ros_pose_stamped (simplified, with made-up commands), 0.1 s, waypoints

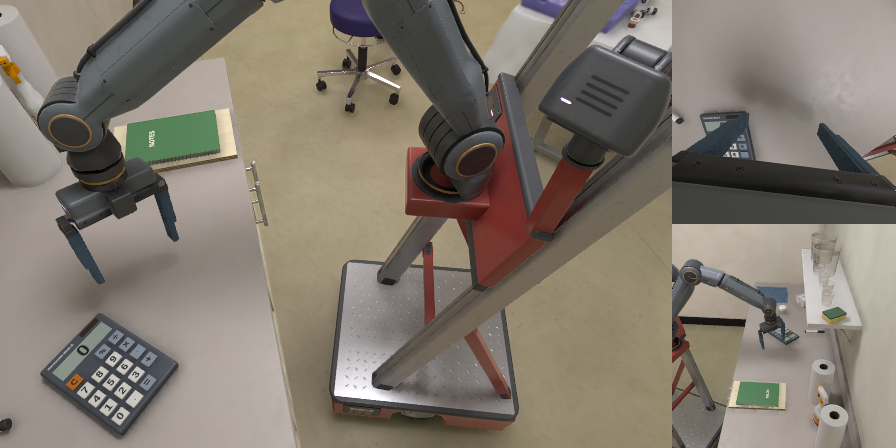R 616 261 74, 4 14 -99, -61 -78 -14, 128. Camera 221 636 698, 7 -60 -80, -99 -10 -1
pose: {position: {x: 0.6162, y: 0.2614, z: 0.0738}, orientation: {x: -0.943, y: 0.323, z: 0.004, w: 0.074}}
gripper: {position: 0.1280}

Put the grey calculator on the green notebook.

pose: {position: {x: 0.6125, y: 0.3399, z: 0.0695}, orientation: {x: -0.958, y: 0.282, z: 0.005, w: 0.050}}
